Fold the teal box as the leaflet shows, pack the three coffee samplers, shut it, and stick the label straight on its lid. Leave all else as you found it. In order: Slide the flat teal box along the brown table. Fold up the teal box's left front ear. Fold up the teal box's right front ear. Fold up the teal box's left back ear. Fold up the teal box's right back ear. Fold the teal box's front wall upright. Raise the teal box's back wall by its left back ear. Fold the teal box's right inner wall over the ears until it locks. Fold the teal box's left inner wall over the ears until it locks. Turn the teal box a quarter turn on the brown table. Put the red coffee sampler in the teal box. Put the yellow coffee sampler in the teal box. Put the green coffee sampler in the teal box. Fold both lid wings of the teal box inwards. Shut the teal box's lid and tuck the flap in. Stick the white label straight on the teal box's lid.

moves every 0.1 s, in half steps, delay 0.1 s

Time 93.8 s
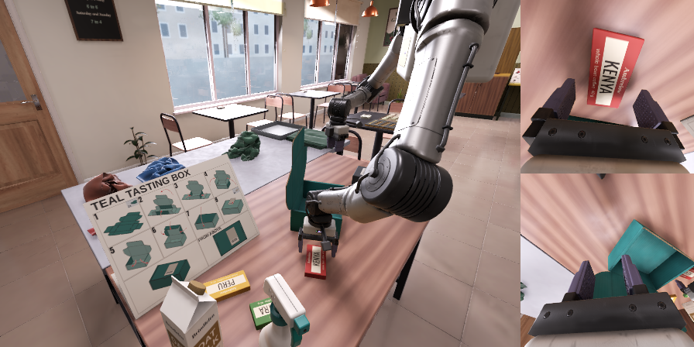C526 R584595506500600500534500406045e638540566 L544644402499600495403500524092e558549340

L502536498
L500530498
L500516500
hold
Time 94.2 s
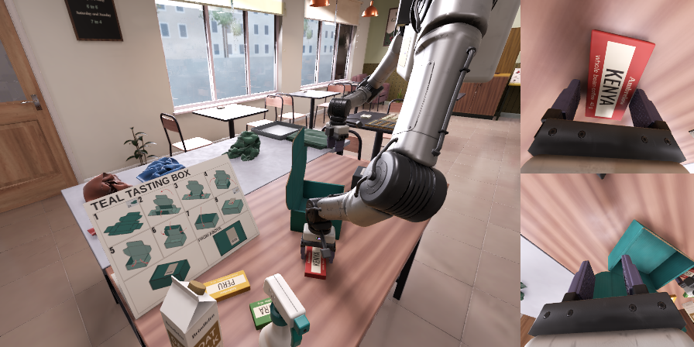C526 R584595506500600500534500406045e638540566 L545651401499600495403500524078e560552344

hold
L500500498500500500481
hold
hold
hold
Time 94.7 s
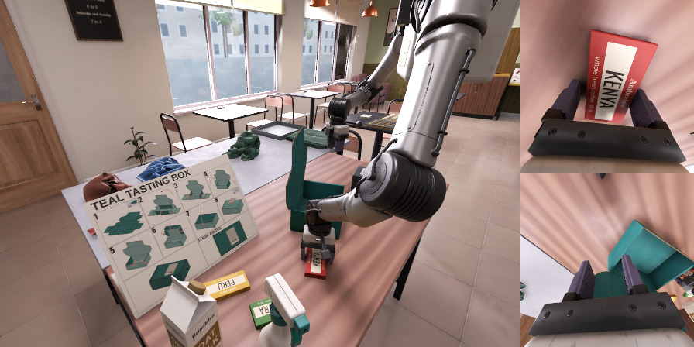C526 R584595506500600500534500406045e638540566 L545652401499600495403500524078e560552344

hold
hold
hold
hold
L500484500500500500496
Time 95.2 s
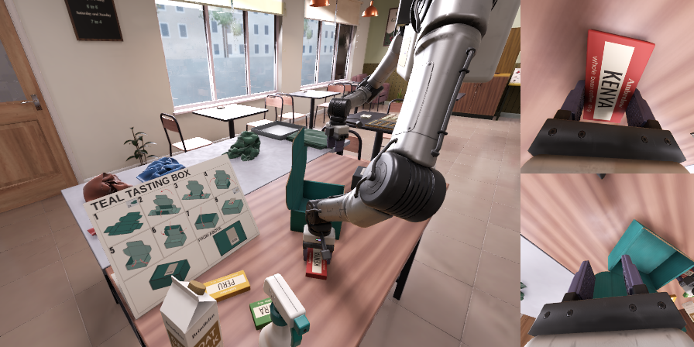C526 R584595506500600500534500406045e638540566 L545652401499600495403500524062e560552344

L500466500
L498436500
L500414502502494500500
L501408508502478500500
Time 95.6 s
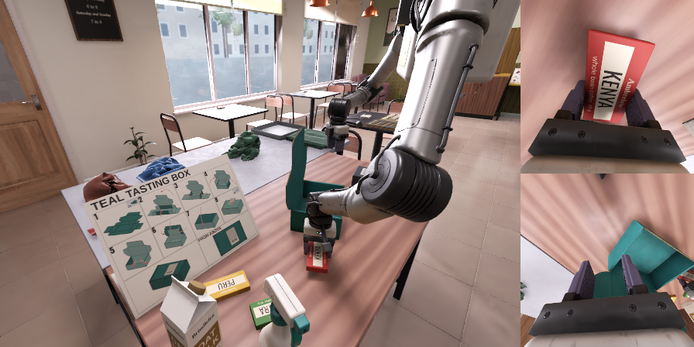C526 R584595506500600500534500406045e638540566 L545643401499600495403500523062e559549340

R500500498 L503416512502460500500
L504434522502436498500
L506450527502418498500e516508497
L510462533500408498500
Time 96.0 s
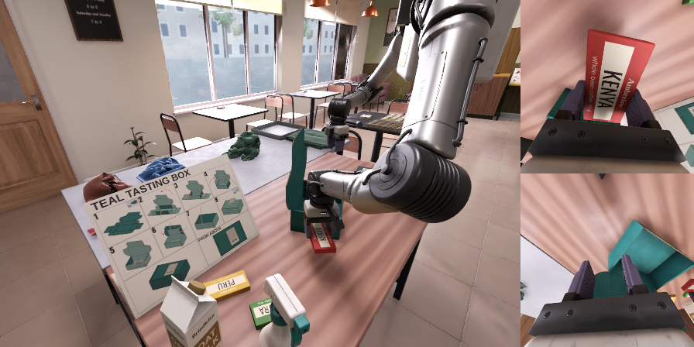C526 R584595506500600500534500406045e638541566 L545627404501600496401500490062e559545334

L509468539500410498500
L512474553500420496500
L515484569500432498500
L519494594498450500500
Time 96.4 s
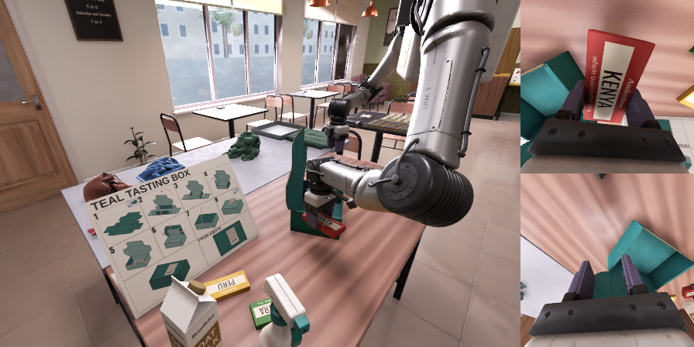C526 R584595506500600500534500406045e638541566 L547621413505600498424502435062e565550337

L522502610498464500500
L521506622500474500500
L521506622500476502500
L523508622498476502500
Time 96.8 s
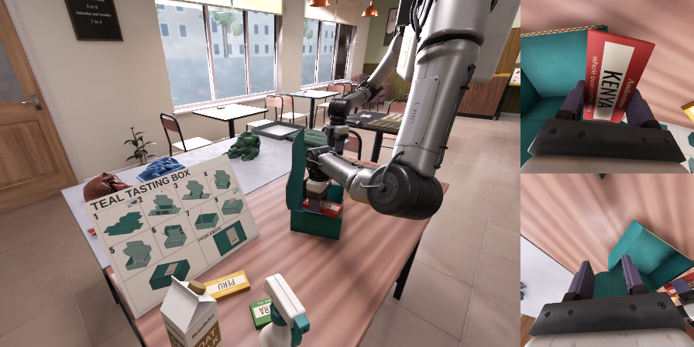C526 R584595506500600500534500406045e638541566 L551621436505600498443502418062e570562356

L525506622498476500500
L523506620500476500500
L522506614500478500500
L519506594500482502500
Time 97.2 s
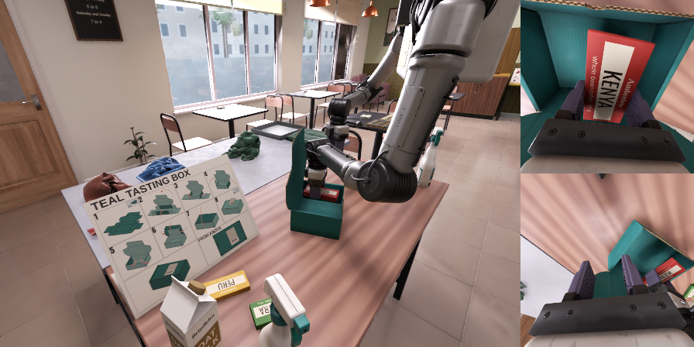C526 R584595506500600500534500406045e638541566 L556623460505600498458500409062e575569380

L513504571500486502500e507500569
L507502537500492500500e499498536
hold
R500500500 L500500500
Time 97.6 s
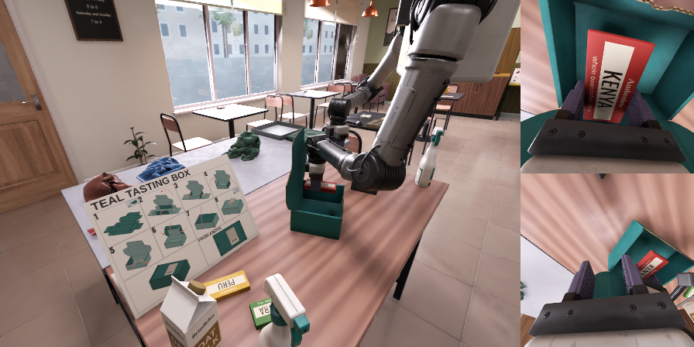C526 R584595506500600500534500406045e638541566 L559624473505600498465500406062e577570395

hold
hold
L500510500
L498524498
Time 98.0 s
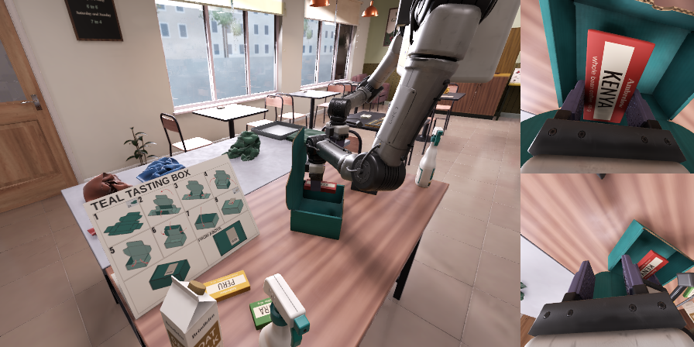C526 R584595506500600500534500406045e638541566 L559624473505600498465500406062e577570395

L500546498
L498564498
L500578498
L500580500
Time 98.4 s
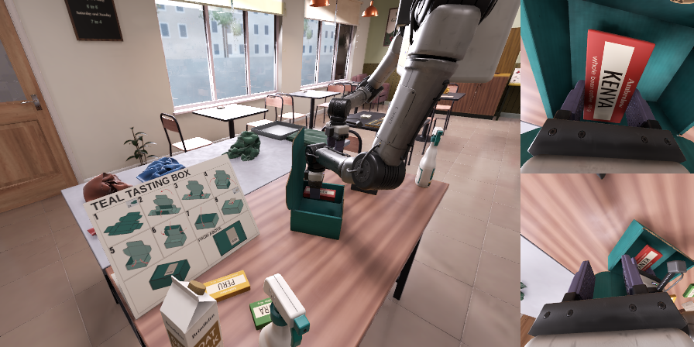C526 R584595506500600500534500406045e638541566 L558634472505600498465500406062e577570396

L500574500
L500562500
L500542500
L500526500500500500510
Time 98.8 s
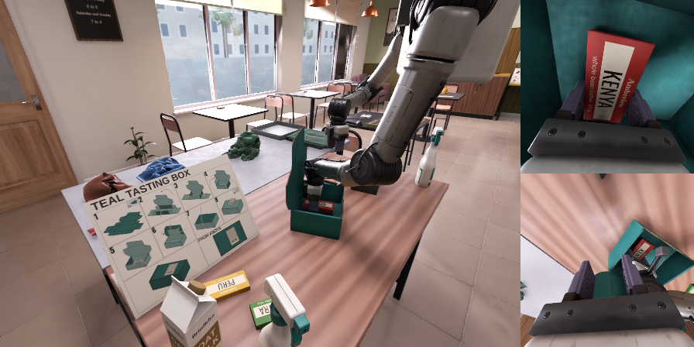C526 R584595506500600500534500406045e638541566 L558649472505600498465500406062e578569401

L500512500500500500509
hold
hold
hold
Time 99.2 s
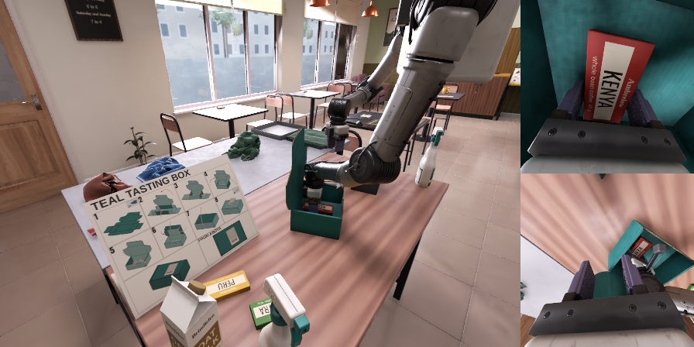C526 R584595506500600500534500406045e638541566 L558651472505600498465500406071e578569403

hold
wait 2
L500486500
L500466500
L500434500
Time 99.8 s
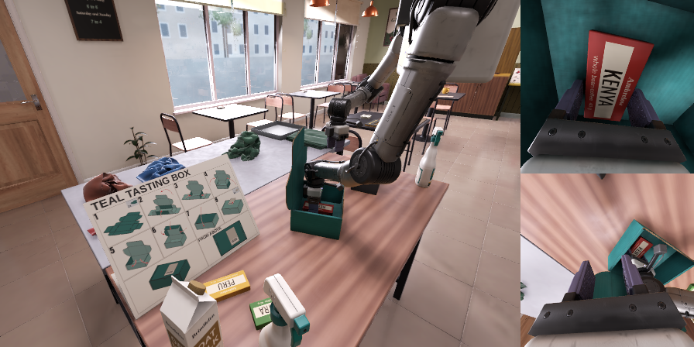C526 R584595506500600500534500406045e638541566 L558649473505600498465500406071e578569403

L500410498e493504463
L498394496500502500500e489502461
L495394488500504500521e487500463
L491414465500510500500
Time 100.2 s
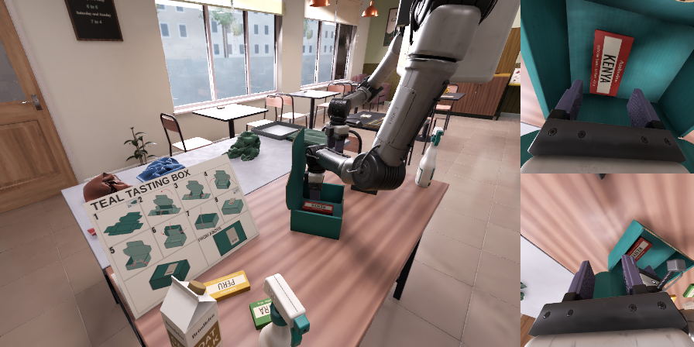C526 R584595506500600500534500406045e638541566 L558631472505600498464500407071e577570396

L482442439500518500500
L475472408500526500500
L470494390500530498500
L469506377500534498500
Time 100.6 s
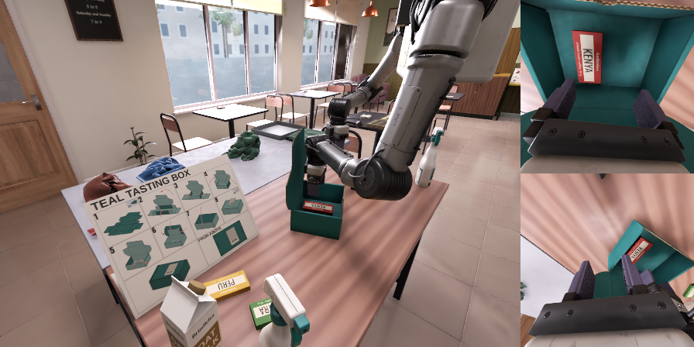C526 R584595506500600500534500406045e638541566 L555620458504600498452501412092e573569383

L467508377502536500500
L467508377502536500500
L467508379502534498500
L465508381500536498500e465442397
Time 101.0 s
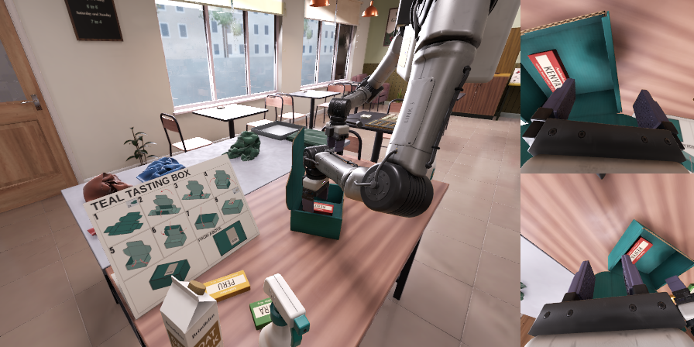C526 R584595506500600500534500406045e638541566 L548621433504600498432502427092e568562359

L458508385502538500500
L446508392502546500500
L433508401502554498500
L416510416502564498500
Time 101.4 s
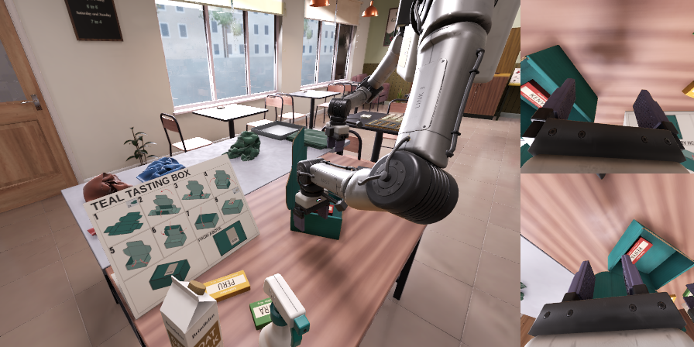C526 R584595506500600500534500406045e638541566 L539623410505600499413503451092e561550340

L403512427504572500500
L394514438504580502500
L390516444502586504500
L387518452502590504500
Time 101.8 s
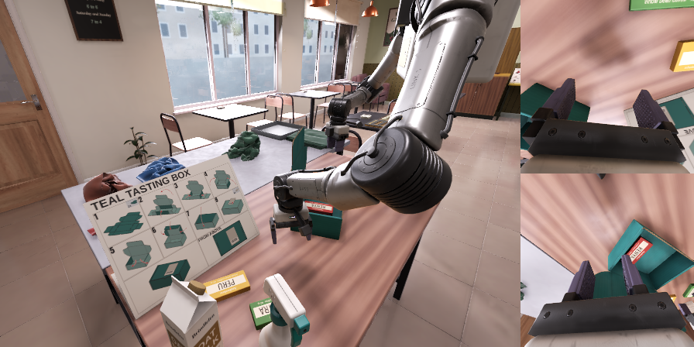C526 R584595506500600500534500406045e638541566 L519626396504600499400504501092e551539333

L387520454502592504500
L387520456500592506500
L387520456500592506500
L393522458498588506500
